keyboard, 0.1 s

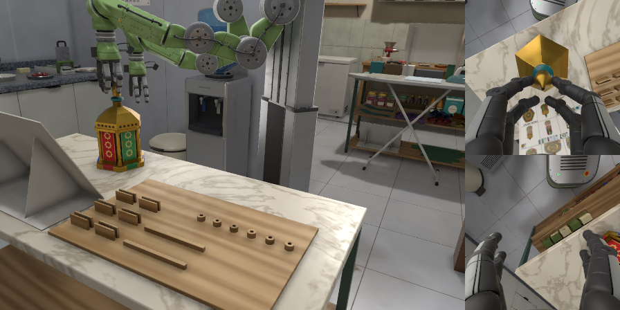R -390 315 1507, 0 100 0, 42 0 -91, 126, tips 18 -74 147, 18 74 147, -18 74 147, -18 -74 147. L -398 224 1184, 0 100 0, 58 0 -81, 25, tips 18 21 147, 18 -21 147, -18 -12 145, -18 12 145. Base. Camera 1315, 1 35 94, 100 -3 0

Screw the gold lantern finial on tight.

L> a1 r1 w4 e13 x15 index 0 -2 0 middle 0 -2 -1
